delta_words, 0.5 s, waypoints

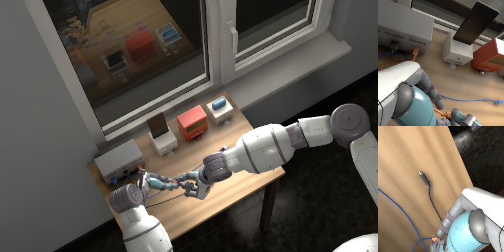R -151 1858 745, -80 48 36, 24 81 -53, 0, tips 22 47 153, 25 70 155, 9 55 84. L -189 1863 740, 83 54 13, 49 -59 -64, 9, tips 22 -37 153, 24 -79 155, 9 -54 93. Base. Camera 1946, -6 88 46, 100 7 0

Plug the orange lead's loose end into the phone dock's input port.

R right 0 tipaway 0t500505499i501494498m500500500 L right 1 down 2 near 2 close 7t500495500i500504500m500500500 B500500500
